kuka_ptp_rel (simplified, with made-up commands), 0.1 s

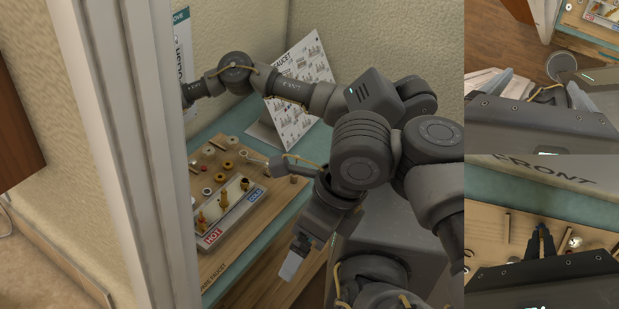R joints 94 23 -125 55 -64 21 127, 651 -333 57, 0 0 -100, -1 -100 0, 9. L joints 14 144 67 130 -70 78 160, 196 244 553, 21 2 -98, -36 -93 -10, 110. Torso joints 753. Base. Camera 217 658 1129, 16 -70 -69, -98 -21 0

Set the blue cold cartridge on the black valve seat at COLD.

R: PTP_REL {A1 0.98, A2 0.23, A3 0.11, A4 0.74, A5 -0.71, A6 0.17, A7 -0.37}
R: GRIP(0.0)
L: PTP_REL {A1 0.03, A2 -0.05, A3 0.01, A4 0.04, A5 0.00, A6 0.02, A7 0.02}
